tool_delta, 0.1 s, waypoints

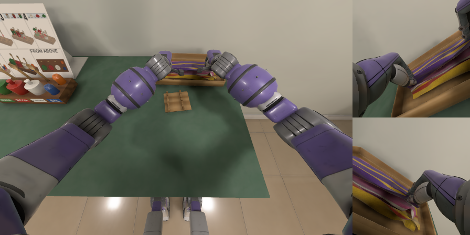R 163 404 540, 2 91 41, 4 -41 91, 0, tips 14 41 125, 22 51 126, 3 50 127, -12 47 122. L -40 403 529, 2 91 41, -4 41 -91, 0, tips 17 -40 125, 19 -53 126, 5 -48 126, -13 -47 122. Base. Head 0 60. Camera 450, 0 87 50, 100 0 0

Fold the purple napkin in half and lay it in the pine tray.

R500500500t503509495i498500499m501504498r499510501 L500502499500500500501t500490494i502502498m499496498r499490501 B500500500 E502499
